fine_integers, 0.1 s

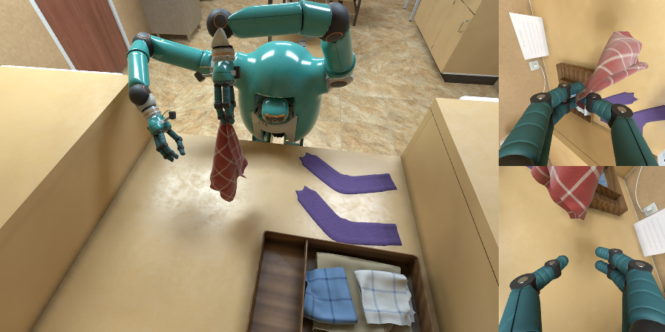R 465 -295 215, 46 59 -67, 86 -9 51, 40, tips 0 -29 146, 12 28 147, -12 28 147. L 482 -78 417, 56 15 -82, -83 4 -56, 0, tips 0 2 143, 12 -5 145, -12 -6 145. Base. Camera 1010 120 878, -62 -17 -77, -22 98 -5
46523,-29511,21519,-18966,-20748,-12518,3968,0,-2906,14553,1152,2781,14678,-1151,2762,14698,48193,-7846,41734,-18299,18215,-4131,0,0,186,14253,1151,-531,14533,-1151,-567,14507,0,0,0

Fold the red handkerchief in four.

46522,-29514,21520,-18967,-20748,-12519,3976,0,-2933,14549,1152,2765,14670,-1151,2775,14692,48189,-7845,41738,-18299,18213,-4127,0,0,-1343,13347,1151,875,13801,-1152,868,13810,-11,2,0
